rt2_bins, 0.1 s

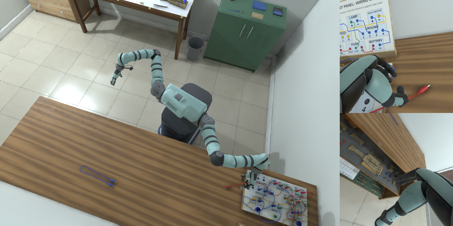R 244 -551 120, -2 -15 -99, 100 -1 -1, 81, tips 13 -10 103, 18 89 104, 3 90 105. L 373 623 106, 37 -39 -84, -73 -69 0, 14, tips 14 -21 90, 14 -58 92, 5 -36 62. Base. Camera 831 250 1384, -42 -21 -89, -56 82 7

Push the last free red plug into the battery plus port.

0 128 128 128 128 128 128 0 128 128 128 128 128 128 128 128 128 133 125 114 121 121 134 210 128 128 128 128 128 128 128 128 128 128 128 128
